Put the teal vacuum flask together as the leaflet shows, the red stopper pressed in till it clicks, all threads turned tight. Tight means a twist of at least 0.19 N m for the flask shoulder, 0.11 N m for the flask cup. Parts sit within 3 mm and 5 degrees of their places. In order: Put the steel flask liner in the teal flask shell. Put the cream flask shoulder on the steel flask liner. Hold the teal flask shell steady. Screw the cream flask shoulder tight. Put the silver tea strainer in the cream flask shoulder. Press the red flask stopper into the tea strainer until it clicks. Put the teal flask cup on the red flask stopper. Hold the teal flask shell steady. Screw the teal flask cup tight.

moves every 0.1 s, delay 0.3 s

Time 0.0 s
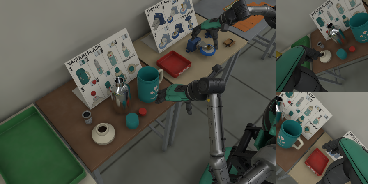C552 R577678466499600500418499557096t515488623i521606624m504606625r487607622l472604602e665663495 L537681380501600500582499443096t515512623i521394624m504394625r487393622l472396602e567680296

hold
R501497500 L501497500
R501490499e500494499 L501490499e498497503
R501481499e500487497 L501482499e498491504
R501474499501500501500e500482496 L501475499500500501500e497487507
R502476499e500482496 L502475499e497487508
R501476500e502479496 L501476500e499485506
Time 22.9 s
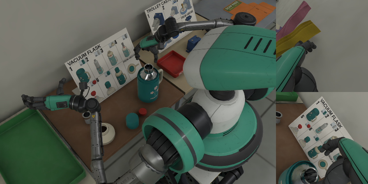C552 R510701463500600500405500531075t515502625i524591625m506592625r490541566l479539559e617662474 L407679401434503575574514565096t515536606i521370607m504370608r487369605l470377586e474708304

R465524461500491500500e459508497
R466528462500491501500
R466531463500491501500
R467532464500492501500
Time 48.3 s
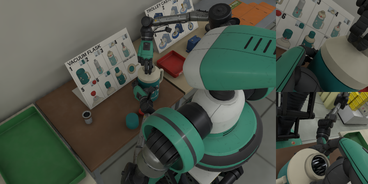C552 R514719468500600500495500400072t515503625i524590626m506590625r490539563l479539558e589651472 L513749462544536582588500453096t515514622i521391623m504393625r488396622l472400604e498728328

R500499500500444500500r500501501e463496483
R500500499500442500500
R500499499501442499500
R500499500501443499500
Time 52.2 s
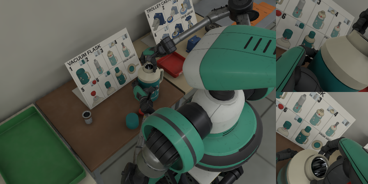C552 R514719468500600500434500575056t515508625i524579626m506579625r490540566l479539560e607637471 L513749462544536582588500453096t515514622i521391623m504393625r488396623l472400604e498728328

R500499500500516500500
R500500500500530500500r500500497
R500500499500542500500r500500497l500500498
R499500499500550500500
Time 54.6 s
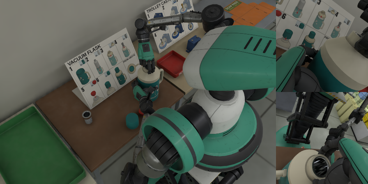C552 R514719468501600501516500401052t510511624i525577625m506578625r490543556l478542551e583650471 L512749462544536582588500453096t515514622i521391623m504393625r488397623l472400604e498728328

Rt510530495m499485496
R499499501500502501500
R499499501500507501500
R499499500500512500500
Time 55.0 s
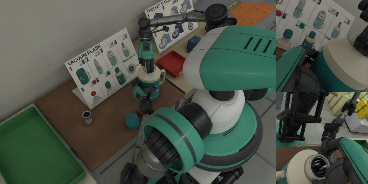C552 R514719468501600500505500400052t512510624i525577625m507577625r490543556l478542551e586650471 L512749462545536582588500452096t514512623i521395624m504397626r488400623l472402605e497728328

R499500500500514500500
R499500500500513501500
R499500499500509501500 Lt500471504l500500501
Rt510532494
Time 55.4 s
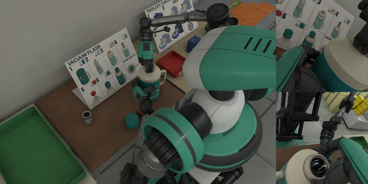C552 R514719468501600500497500400051t514509624i525577625m507575625r490543556l478542551e588650472 L512749462545536582588499452096t514511623i521396625m504398626r488400623l472403606e497728328

hold
Rt511532494m499489497
Rt508524497i497489498m499492498 Lt501479504i500512503m500508501
Rt502508500i499496500m500497500 Lt500493502i500504501m500503500
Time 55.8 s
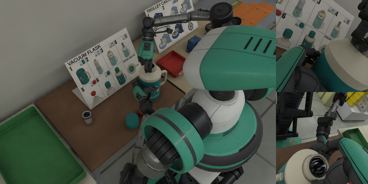C552 R514719468500600501486501401051t513509624i525576625m507574625r490543556l478542551e591650473 L513749462545536582588499452096t514510624i521397625m504399626r488401623l472402606e497727328

Rt499500500i500501500m501501500 Lt500501500i500499500m500499500r500499500l500499500
Rt499499500m501502500 Lt500501500i500498500m500498500r500498500l500498499
R500500500t500499500i500502500m500503500 Lt500501500i500498500m500498500r500497500l500498499
Rt500499500i500503500m500504500 Lt500501500i500498500m500497500r500497500l500497499
Rt501497500i500507500m500508500r500499501l500499501 Lt500504498i500494497m500494498r500494498l499493496
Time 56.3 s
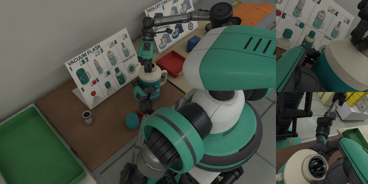C552 R514719468500600500486500401054t513506624i525577625m506574625r490543556l478542551e591650473 L513749462545536582588500452096t514512623i521395625m504398626r488400623l472402606e497728328

Ri500508500m500510500r500498504l500498504 Lt500512493i500489494m500489494r500487494l500489493
Rt501499500i499506500l500499503 Lt500512492i500486492m500488493r500489494l500486490
Rt501502500r500499507l501499506 Lt499507496i500488493r500490494l500489492
Rt501504500 Lt500501499i500492494r500494496
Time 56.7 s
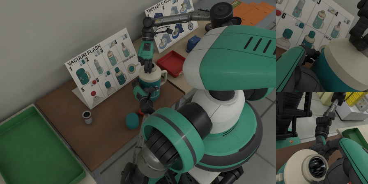C552 R514719468500600500485500401061t514504624i525582625m507580625r490542557l478541552e591650473 L513749462544536582588500453096t514516621i521393624m504393625r488395622l471398604e498728328

Rl501499504 Lt501499500i500495496
Rr500500502l500500502
Rr500500502 Lt501500500i500501500
R500499499t501499500i500503500m500504500l500500501 L500499499t500502498i500500499m500497498r500497498l500497497
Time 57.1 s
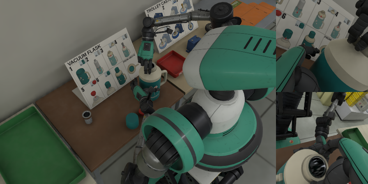C552 R514719468500600500485500401066t514505624i524586625m507586625r490541563l479540557e591650473 L513749462544536582588500453096t513525617i521382619m504383619r488384616l471386595e498728328

R500496499t501495500i500506500m500507500 L498499496t500508494i500494494m500491493r500492494l499493493
R500491500t501494500i500506500 L495498491t500512491i500489490m500488490r500491493l498490489
R500482500 L492496484r500491493
R500473499t500499500 L488494478t500505495r500494495
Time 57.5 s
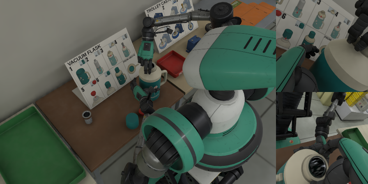C552 R514719468500600500485500401067t515505624i524587625m507588625r490541566l478539559e591650473 L513749462544536582588500453096t515525616i521381616m504381618r488380614l471384593e498728328

R500466499 L484492473e486490473
R500464500 L479489470501498500500e486488470
R500470500 L473484470502494501500e491489469
R500480500 L468479472503491502500
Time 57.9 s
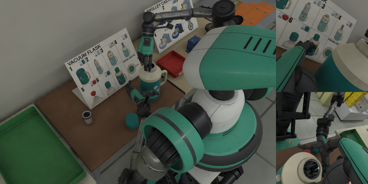C552 R514711468500600500485500401077t515500624i524592625m507593625r490541566l478539560e592647473 L509747454544536582588500453096t515536607i521371607m504370609r488370606l469375583e495727322

R500490500 L461472474504487502500
L454467475505484502500e503493476
L450465475506482503500e502493479
L449463475506481503500e503494483
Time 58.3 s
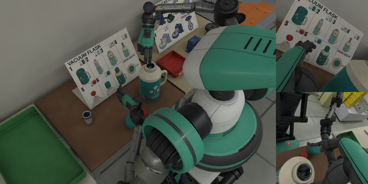C552 R514699468500600500485500401076t515501624i524592625m507593625r490541566l478539560e593642472 L496739442535534587592503462096t515537606i521371607m504370608r488369605l469375583e491722309

R500499500 L449463475506481503500e504495487
L449463476506481503500e502496491
L449463476506480503500e501498495
L448463476506480503500e500499499
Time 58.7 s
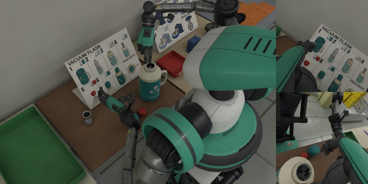C552 R514699468500600500485500401076t515501624i524592625m507593625r490541566l478539560e593642472 L474724431509529595599509488096t515537606i521371607m504370608r488369605l469375583e492718299

L448463476506480503500e498500502
L448463476506480503500e497502507
L448463476506480503500e495503511
R500500500 L448463476506480503500e493504514
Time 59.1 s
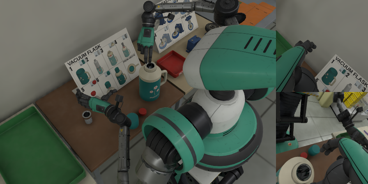C552 R514699468500600500485500401076t515501624i524592625m507593625r490541566l478539560e593642472 L451708421482521596598513516096t515537606i521371607m504370608r488369605l469375583e492716296

L448463476506481503500e490504518
L449465477506481502500e488503521
L455469480505483502500e488501522
L464475484504486502500e490500519
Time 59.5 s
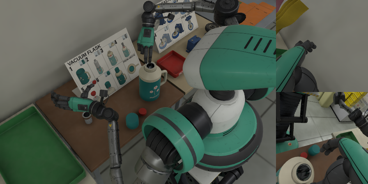C552 R514699468500600500485500401076t515501624i524592625m507593625r490541566l478539560e593642472 L428692410455512588589515543096t515537606i521371607m504370608r488369605l469375583e489717299

L476483489503490501500e493500514
L487490494502494501500e495500509
L494495497
hold
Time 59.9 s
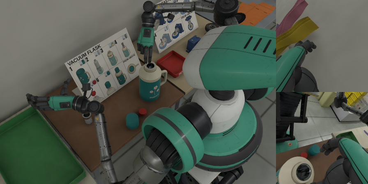C552 R514699468500600500485500401076t515501624i524592625m507593625r490541566l478539560e593642472 L410680402436505577577514562096t515537606i521371607m504370608r488369605l469375583e484717307

hold
hold
B500500501
B500502509
B499505524
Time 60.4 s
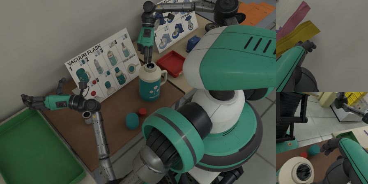C552 R514699468500600500485500401076t515501624i524592625m507593625r490541566l478539560e593642472 L407679401434504575575514565096t515537606i521371607m504370608r488369605l469375583e483717309

B498508540
B497511553
B496513563
L500500498 B496513568
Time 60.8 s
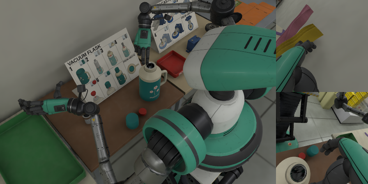C552 R509699465500600500490500401076t515501624i524592625m507593625r490541566l478539560e589642472 L405679392430504572571514569096t515537606i521371607m504370608r488369605l469375583e484717306

B496513568
B497512563
B497511554
B498508540
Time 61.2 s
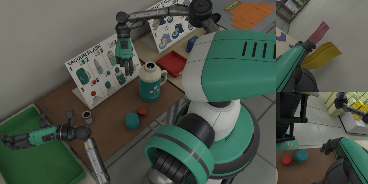C552 R487699446500600500508500400076t515501624i524592625m507593625r490541566l478539560e566642469 L399679356418504557557514581096t515537606i521371607m504370608r488369605l469375583e492717287

B499505524
hold
hold
hold
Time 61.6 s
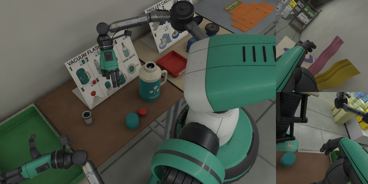C552 R473699430500600501522501403076t515501624i524592625m507593625r490541566l478539560e547642463 L399679328411504545545514588096t515537606i521371607m504370608r488369605l469375583e503717272

hold
hold
R497503498500502500500t500503500i500498500m500497500
R494507499500506500500t500505500i500495500m500495500
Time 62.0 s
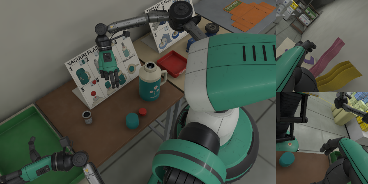C552 R473699430500600500523500403076t515501624i524592625m507593625r490541566l478539560e545642463 L400679327411504545545514588096t515537606i521371607m504370608r488369605l469375583e504717271

R488515499500512500500t500505500i500495500m500495500
R482523497500517500500t499505500i500495500m500495500
R475532495500524500500t500508500r500500499l500500499
R469539493500529500500t500502500r500499500l501500500
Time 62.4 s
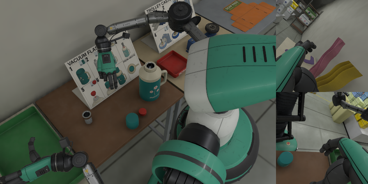C552 R471701429500600500517500401070t516504624i524589625m507589625r490541566l478539560e545642463 L400679327411504545545514588096t515537606i521371607m504370608r488369605l469375583e504717271

R465543493500532500500t500508500i500495500m500496500r500500499l500500499
R463545493501534501500t500498500i500499500m500500501r500500501l500500501
R463546493501535501500
R463546492500535501500i500502500m500502500
